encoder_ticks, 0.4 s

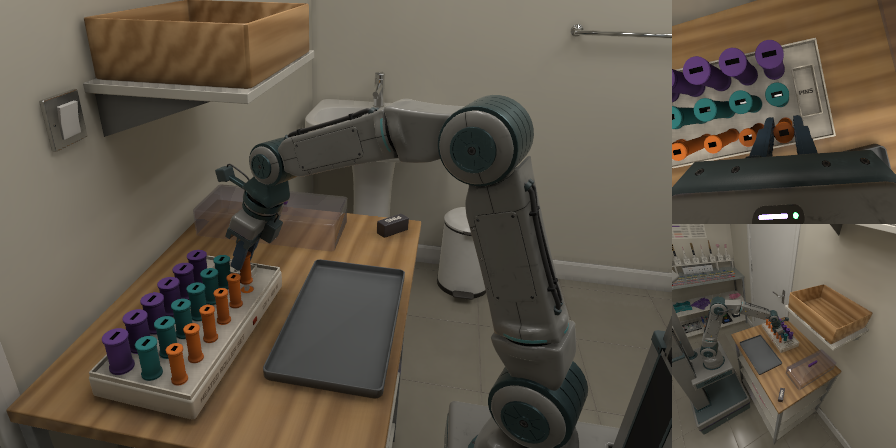R joints 24 14 3 98 4 46 -13, 579 -183 935, 37 -7 -93, -18 -98 0, 24. Torso joints 334. Base. Camera 234 599 1450, 18 -87 -46, -98 -21 1
2319,2212,2086,3167,2095,2569,1905,24,334,0,0,2048

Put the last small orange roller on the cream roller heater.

2328,2223,2096,3194,2092,2531,1904,18,335,0,0,2048
